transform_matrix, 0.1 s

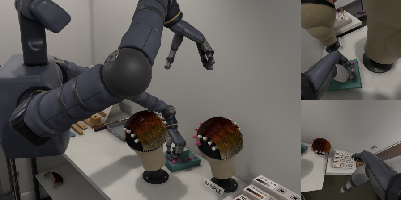R 487 -148 618, 0 0 -100, 100 0 0, 96, tips 15 -12 123, 21 106 124, 4 106 125, -13 107 122, -28 104 102. L 582 265 51, -26 -14 -96, -48 88 0, 2, tips 15 -34 124, 16 -59 126, 6 -44 74, -10 -40 66, -21 -39 59. Base. Camera 189 -1001 849, 20 91 -36, 98 -21 3
right matrix: 0.001 1.000 -0.001 0.487 1.000 -0.001 0.000 -0.148 0.000 -0.001 -1.000 0.618; gripper: 0.096; thumb: 0.015 -0.012 0.123; index: 0.021 0.106 0.124; middle: 0.004 0.106 0.125; ring: -0.013 0.107 0.122; little: -0.028 0.104 0.102
left matrix: -0.839 -0.478 -0.259 0.582 -0.456 0.878 -0.144 0.265 0.296 -0.003 -0.955 0.051; gripper: 0.002; thumb: 0.015 -0.034 0.124; index: 0.016 -0.059 0.126; middle: 0.006 -0.044 0.074; ring: -0.010 -0.040 0.066; little: -0.021 -0.039 0.059
base: 0.000 0.000 0.000

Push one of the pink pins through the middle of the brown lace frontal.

left matrix: -0.839 -0.478 -0.259 0.583 -0.456 0.878 -0.144 0.266 0.296 -0.003 -0.955 0.051; gripper: 0.000; thumb: 0.016 -0.037 0.123; index: 0.016 -0.056 0.125
